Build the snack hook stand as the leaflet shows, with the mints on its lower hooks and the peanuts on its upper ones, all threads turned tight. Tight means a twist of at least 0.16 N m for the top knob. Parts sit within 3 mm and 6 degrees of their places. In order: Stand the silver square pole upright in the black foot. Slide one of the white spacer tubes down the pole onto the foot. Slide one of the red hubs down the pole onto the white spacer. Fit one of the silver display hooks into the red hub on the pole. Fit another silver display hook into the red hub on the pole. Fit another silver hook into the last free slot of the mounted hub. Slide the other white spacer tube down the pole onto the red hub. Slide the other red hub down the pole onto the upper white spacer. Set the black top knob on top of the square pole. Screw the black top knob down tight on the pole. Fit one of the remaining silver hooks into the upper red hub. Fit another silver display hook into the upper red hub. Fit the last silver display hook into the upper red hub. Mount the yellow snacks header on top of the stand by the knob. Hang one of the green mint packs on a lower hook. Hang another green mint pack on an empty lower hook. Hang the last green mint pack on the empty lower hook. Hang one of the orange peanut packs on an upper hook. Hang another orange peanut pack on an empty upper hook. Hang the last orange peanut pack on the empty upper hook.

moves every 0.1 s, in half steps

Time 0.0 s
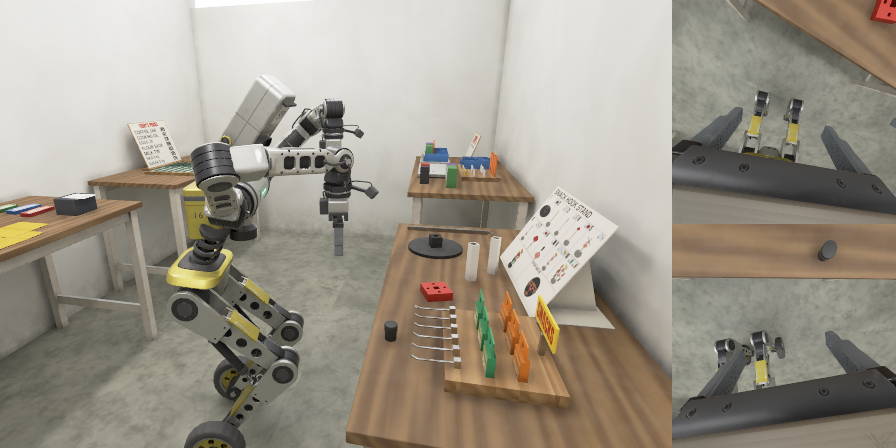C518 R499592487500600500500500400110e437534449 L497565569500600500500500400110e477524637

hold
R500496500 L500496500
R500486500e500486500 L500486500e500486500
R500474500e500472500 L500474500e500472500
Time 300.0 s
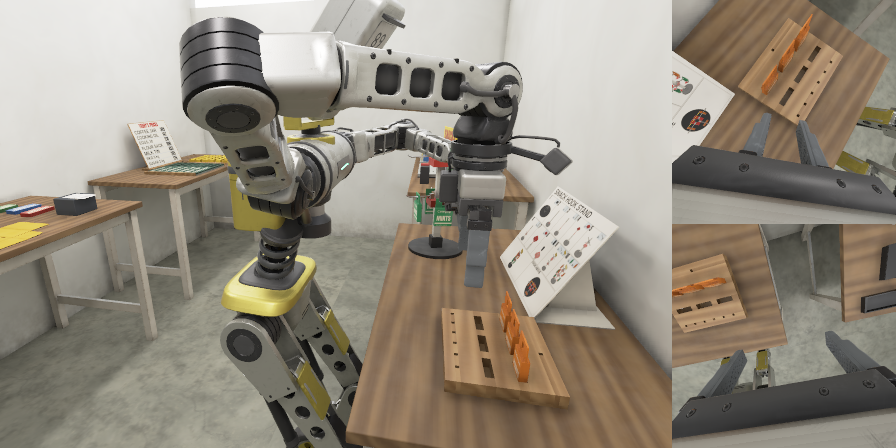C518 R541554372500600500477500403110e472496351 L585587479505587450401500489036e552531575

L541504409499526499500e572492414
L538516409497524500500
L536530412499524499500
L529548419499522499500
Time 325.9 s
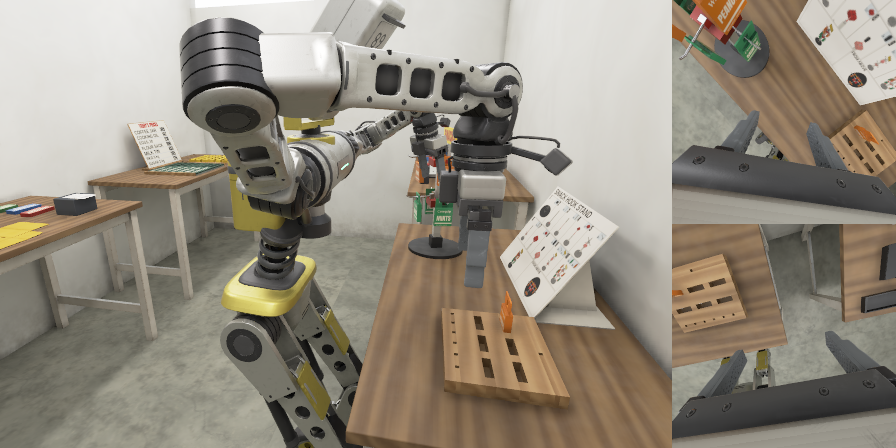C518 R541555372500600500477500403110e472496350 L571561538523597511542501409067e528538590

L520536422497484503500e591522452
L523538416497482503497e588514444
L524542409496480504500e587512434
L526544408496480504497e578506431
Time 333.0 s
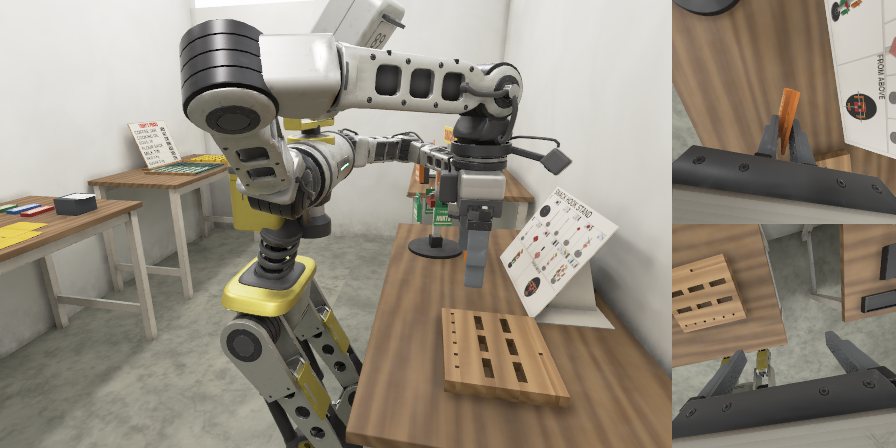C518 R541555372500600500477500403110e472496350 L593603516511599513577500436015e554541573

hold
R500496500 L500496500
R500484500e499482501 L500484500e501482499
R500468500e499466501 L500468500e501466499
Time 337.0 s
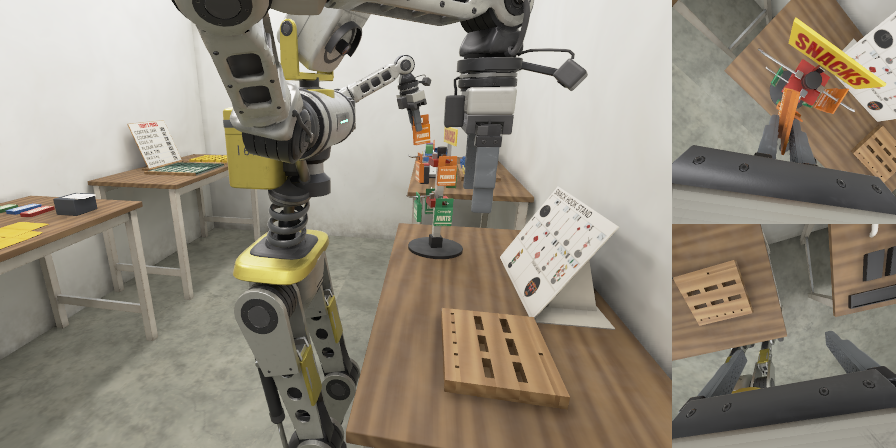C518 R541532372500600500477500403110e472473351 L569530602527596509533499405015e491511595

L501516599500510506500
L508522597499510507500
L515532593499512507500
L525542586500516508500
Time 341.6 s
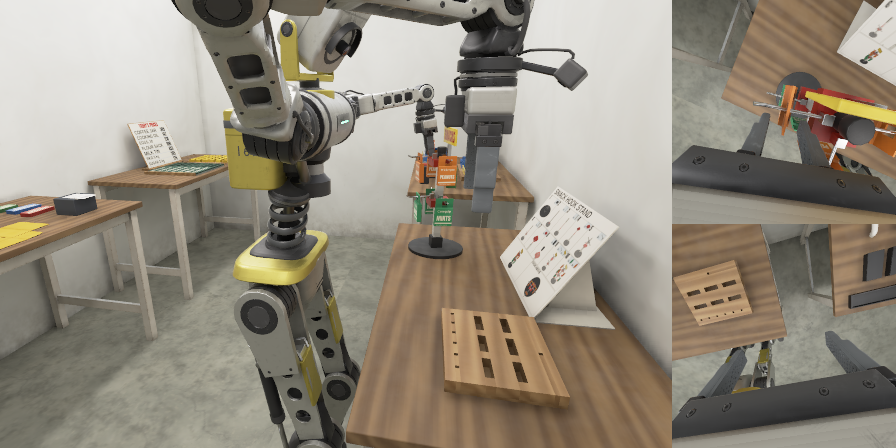C518 R541531372500600500477500403110e472473351 L585552618518598500501500400044e508510595

L467424482500500503540
L453424468500500500540
L444432460500500500536
L451446464
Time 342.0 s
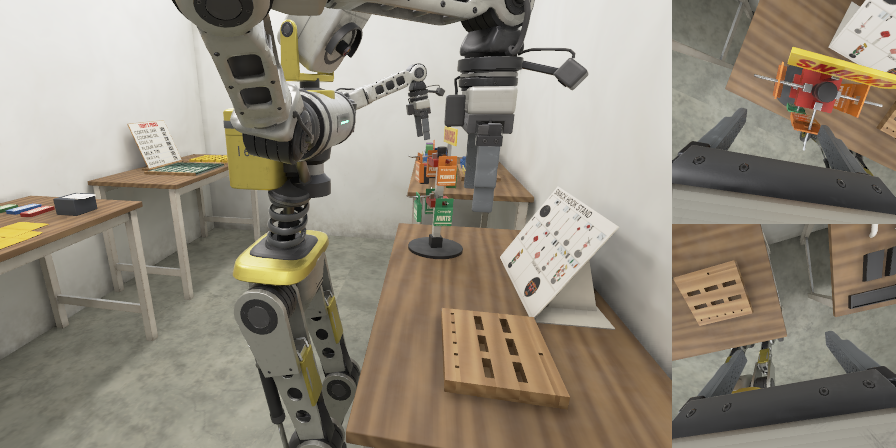C518 R541531372500600500477500403110e472473351 L576536612518598501501501400110e501509596

L466462472
L483480483
hold
L500500500
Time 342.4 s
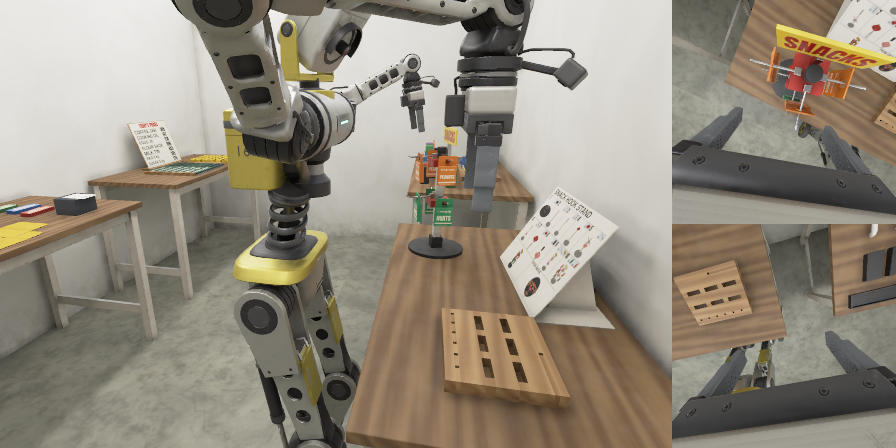C518 R541531372500600500477500403110e472473351 L571530608517598501501501400110e498509596

hold
hold
hold
hold
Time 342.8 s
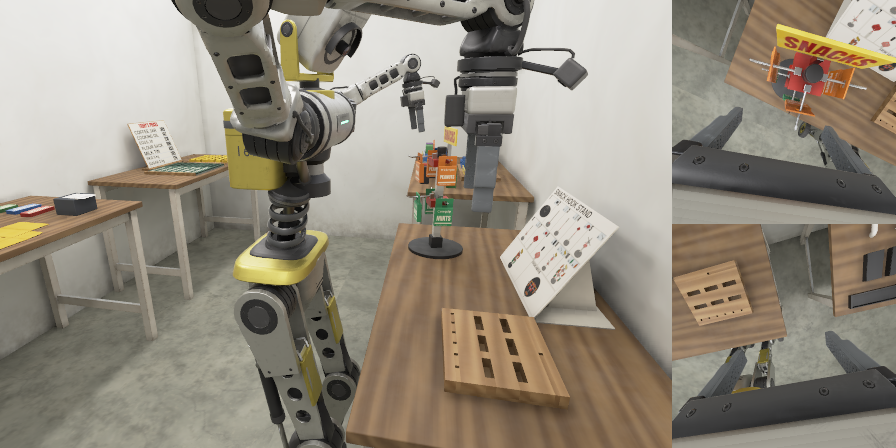C518 R541531372500600500477500403110e472473351 L571531608517599500501500400110e498509596

hold
hold
hold
hold
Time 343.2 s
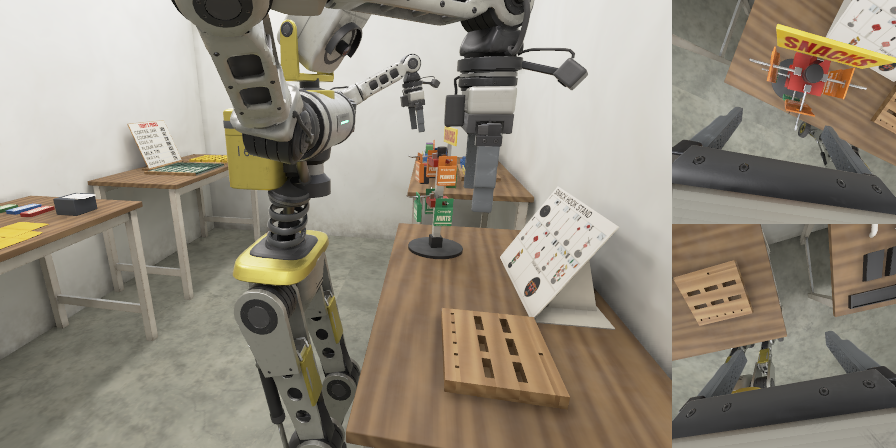C518 R541531372500600500477500403110e472473351 L571531608517599500501500400110e498509596

done
